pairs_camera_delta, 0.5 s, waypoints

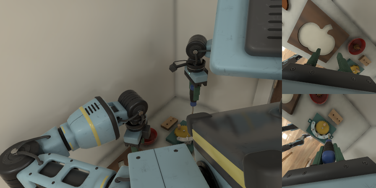R 217 4 860, 10 82 57, -19 -54 82, 29. L -8 192 754, 8 77 63, 27 -63 73, 54. Base. Camera 695, -9 -82 -56

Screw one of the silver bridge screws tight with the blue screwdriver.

R: position x=-2 y=+3 z=+0 rotation rx=+6.5 ry=+54.9 rz=+38.0 grip=-29 | L: position x=+0 y=+0 z=+0 | base forward=+0 left=+0 turn_left=+0.0
